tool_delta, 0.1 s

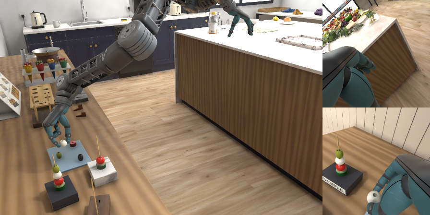R -382 513 870, 29 91 -29, -71 0 -70, 9, tips 15 30 124, 15 65 125, 6 44 67, -10 41 58. L 397 253 1452, 0 100 0, -99 0 -17, 96, tips 15 12 123, 21 -106 124, 4 -106 125, -13 -107 122. Base. Camera 632, -2 41 91, 100 4 0

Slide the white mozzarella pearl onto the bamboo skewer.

R546486473503501495491t501509498i501491498m500500497r500500499 L500500500
